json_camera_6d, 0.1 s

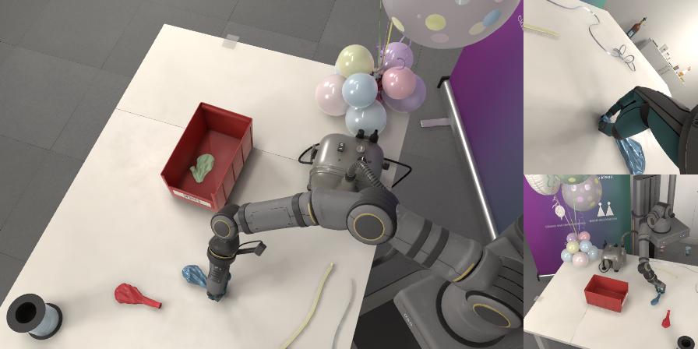R -96 278 1178, 3 46 89, -41 82 -40, 2, tips 13 29 104, 13 51 105, 5 37 60. Camera 1184, -3 -46 -89
{"arm": {"position": [-0.096, 0.278, 1.178], "rotation": [0.910, 0.353, -0.216, -0.413, 0.816, -0.405], "gripper": 0.002, "thumb": [0.013, 0.029, 0.104], "index": [0.013, 0.051, 0.105], "middle": [0.005, 0.037, 0.060]}}

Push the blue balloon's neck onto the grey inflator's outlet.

{"arm": {"position": [-0.095, 0.273, 1.167], "rotation": [0.911, 0.352, -0.217, -0.412, 0.818, -0.402], "gripper": 0.000, "thumb": [0.014, 0.043, 0.100], "index": [0.015, 0.037, 0.101], "middle": [0.005, 0.037, 0.057]}}
